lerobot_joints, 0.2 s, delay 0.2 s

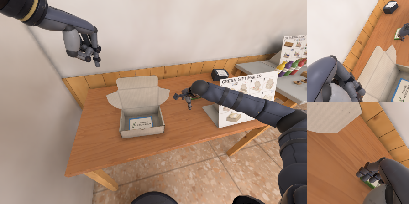R joints 68 55 -74 106 42 -75 47, 584 -284 901, 1 -23 -97, 100 6 0, 73, tips 15 5 126, 21 94 127, 4 93 125, -12 97 121, -28 97 106. L joints 97 39 -46 112 86 -100 37, 458 111 1240, 9 -6 -99, -82 56 -11, 0, tips 21 -44 81, 18 -48 125, 6 -43 74, -10 -40 66, -22 -39 60. Torso joints 664. Base. Head -8 44. Camera 131 -12 1379, 71 -10 -70, -14 -99 0
{"right_j1.pos": 68.1, "right_j2.pos": 54.7, "right_j3.pos": -74.2, "right_j4.pos": 106.4, "right_j5.pos": 41.8, "right_j6.pos": -74.9, "right_j7.pos": 46.5, "right_grip.pos": 76, "right_thumb_x.pos": 15.1, "right_thumb_y.pos": 5.4, "right_thumb_z.pos": 125.7, "right_index_x.pos": 20.8, "right_index_y.pos": 93.7, "right_index_z.pos": 126.5, "right_middle_x.pos": 3.9, "right_middle_y.pos": 93.5, "right_middle_z.pos": 125.4, "right_ring_x.pos": -12.4, "right_ring_y.pos": 97.4, "right_ring_z.pos": 121.4, "right_little_x.pos": -27.7, "right_little_y.pos": 97.2, "right_little_z.pos": 106.1, "left_j1.pos": 97.2, "left_j2.pos": 38.6, "left_j3.pos": -45.7, "left_j4.pos": 111.8, "left_j5.pos": 86.0, "left_j6.pos": -99.6, "left_j7.pos": 37.4, "left_grip.pos": 0, "left_thumb_x.pos": 20.8, "left_thumb_y.pos": -44.2, "left_thumb_z.pos": 80.7, "left_index_x.pos": 17.6, "left_index_y.pos": -47.8, "left_index_z.pos": 124.6, "left_middle_x.pos": 5.9, "left_middle_y.pos": -43.4, "left_middle_z.pos": 74.5, "left_ring_x.pos": -9.9, "left_ring_y.pos": -40.2, "left_ring_z.pos": 66.5, "left_little_x.pos": -22.0, "left_little_y.pos": -38.9, "left_little_z.pos": 60.0, "t1.pos": 663.5, "forward.pos": 0.0, "left.pos": 0.0, "turn_left.pos": 0.0, "pan.pos": -7.9, "tilt.pos": 44.0}

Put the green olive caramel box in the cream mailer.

{"right_j1.pos": 69.9, "right_j2.pos": 51.5, "right_j3.pos": -74.7, "right_j4.pos": 88.7, "right_j5.pos": 42.1, "right_j6.pos": -66.3, "right_j7.pos": 31.3, "right_grip.pos": 87, "right_thumb_x.pos": 15.2, "right_thumb_y.pos": -2.6, "right_thumb_z.pos": 124.8, "right_index_x.pos": 20.8, "right_index_y.pos": 96.7, "right_index_z.pos": 125.5, "right_middle_x.pos": 3.9, "right_middle_y.pos": 96.5, "right_middle_z.pos": 125.4, "right_ring_x.pos": -12.4, "right_ring_y.pos": 97.3, "right_ring_z.pos": 121.4, "right_little_x.pos": -27.8, "right_little_y.pos": 96.9, "right_little_z.pos": 105.7, "left_j1.pos": 97.2, "left_j2.pos": 38.6, "left_j3.pos": -45.7, "left_j4.pos": 111.7, "left_j5.pos": 86.0, "left_j6.pos": -99.6, "left_j7.pos": 37.3, "left_grip.pos": 0, "left_thumb_x.pos": 21.3, "left_thumb_y.pos": -44.5, "left_thumb_z.pos": 80.6, "left_index_x.pos": 17.3, "left_index_y.pos": -48.2, "left_index_z.pos": 124.3, "left_middle_x.pos": 5.8, "left_middle_y.pos": -43.4, "left_middle_z.pos": 75.2, "left_ring_x.pos": -9.9, "left_ring_y.pos": -40.2, "left_ring_z.pos": 66.4, "left_little_x.pos": -22.7, "left_little_y.pos": -38.4, "left_little_z.pos": 60.5, "t1.pos": 663.4, "forward.pos": 0.0, "left.pos": 0.0, "turn_left.pos": 0.0, "pan.pos": -7.9, "tilt.pos": 44.0}
